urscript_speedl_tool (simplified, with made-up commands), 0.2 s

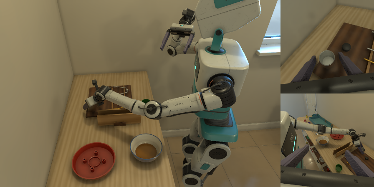R 186 537 1108, -40 50 -77, -85 10 51, 128. L -311 878 1031, -45 74 49, 74 0 67, 80. Base. Camera 930, 0 61 79, 100 0 0

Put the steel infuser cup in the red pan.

right: speedl(in_tool([0.000, 0.000, 0.000, 0.00, 0.00, 0.00]), a=5)
right: rq_move(0)
left: speedl(in_tool([-0.005, 0.001, 0.001, 0.00, 0.00, 0.00]), a=5)
left: rq_move(175)
set_base([0.000, 0.000, 0.00])
